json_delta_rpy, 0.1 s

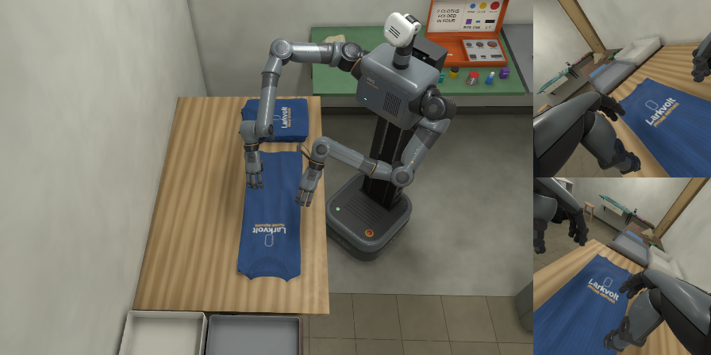R 647 -209 200, -8 11 -99, 77 64 0, 75, tips 17 1 124, 28 92 125, 6 93 125, -17 93 121. L 580 -20 201, 8 -10 -99, -89 -46 -3, 75, tips 17 -1 124, 28 -92 125, 6 -93 125, -17 -93 121. Base. Camera 1352 655 1758, -38 -44 -81, -71 70 -5

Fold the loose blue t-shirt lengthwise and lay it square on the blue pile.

{"right": {"position": {"x": 3.3, "y": 0.6, "z": -1.7}, "rotation": {"roll": 0.5, "pitch": -0.1, "yaw": 1.8}}, "left": {"position": {"x": 0.1, "y": -14.4, "z": -2.4}, "rotation": {"roll": -0.4, "pitch": -0.1, "yaw": 1.1}}}
